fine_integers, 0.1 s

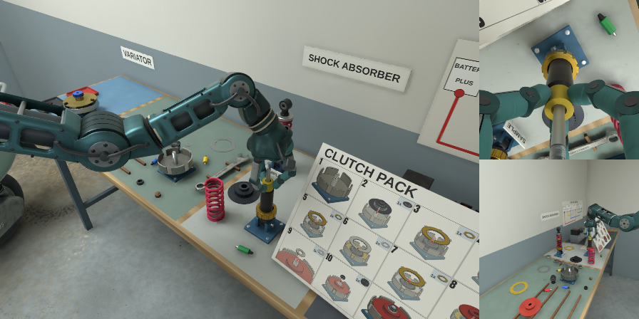R 577 -364 958, 2 -1 -100, -43 90 -2, 19, tips 0 -17 150, 15 9 150, -16 9 150. Base. Camera 90 -642 1442, 64 48 -60, 59 -80 0
57694,-36352,95754,-6923,30503,-195,1853,0,-1709,15022,1491,861,15005,-1592,919,15019,0,0,0

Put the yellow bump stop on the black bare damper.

57686,-36344,94305,-6941,30630,9,1825,0,1070,13274,-1906,-1037,12306,1809,-1081,12320,1,0,-2
